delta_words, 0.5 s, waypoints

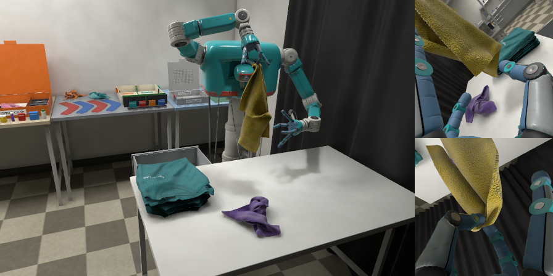R 218 208 1349, 30 82 -49, 57 -57 -59, 1, tips 0 -8 120, 80 0 120, 0 7 120, -83 0 119. L 378 544 1433, -93 3 -38, -38 0 93, 58, tips 0 35 123, 95 0 110, 0 -36 123, -94 0 110. Base. Camera 1615, 1 39 92, 100 -3 0

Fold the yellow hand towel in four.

R right 1 near 4 ccw 14 close 1t500517488i500500500m500476481r498500499 L left 2 away 7 cw 1 open 1t500500500i502500498m500500500r498500498 B500500500
